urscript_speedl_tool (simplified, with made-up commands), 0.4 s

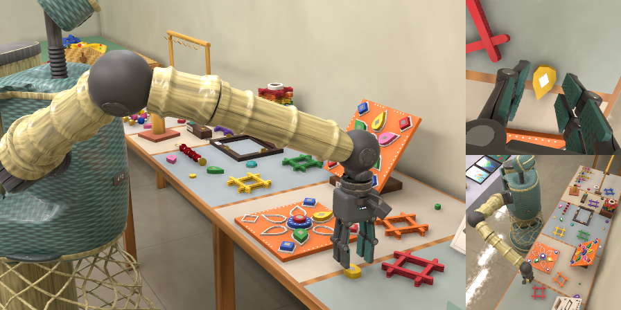R 236 637 1140, 0 100 0, -94 0 -35, 44. Base. Camera 1487, -1 34 94, 100 3 0

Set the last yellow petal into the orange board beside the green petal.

speedl(in_tool([0.003, 0.001, 0.012, 0.00, 0.00, 0.00]), a=5)
rq_move(154)
set_base([0.000, 0.000, 0.000])
